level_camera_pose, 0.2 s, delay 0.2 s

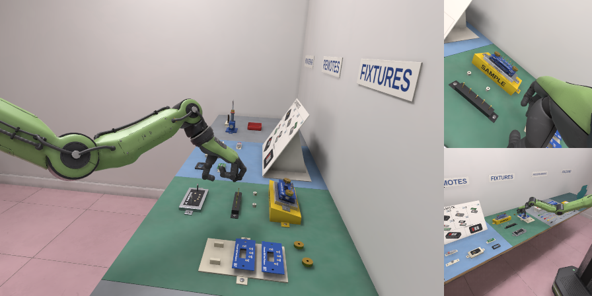R 17 353 759, 0 100 -1, 100 0 -1, 30, tips 16 16 107, 16 79 108, 6 44 74, -10 40 66. Base. Camera 475, 1 31 95, 100 -4 0
R504588440500600499600500499030t500500500i500500500m500500500r500500500 B500500500

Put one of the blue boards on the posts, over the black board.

Rr500500499 B496500466
